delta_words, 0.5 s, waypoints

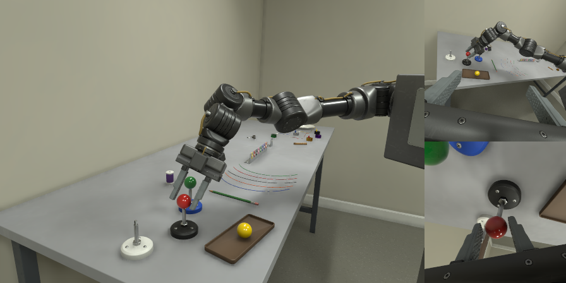R -63 291 609, -43 85 -32, 89 33 -31, 43. L 334 20 292, -51 30 80, 81 -12 57, 110. Camera 1225, 0 24 97, 100 -1 0

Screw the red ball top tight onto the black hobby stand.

R right 0 tipaway 28 ccw 55 tipleft 20 L right 0
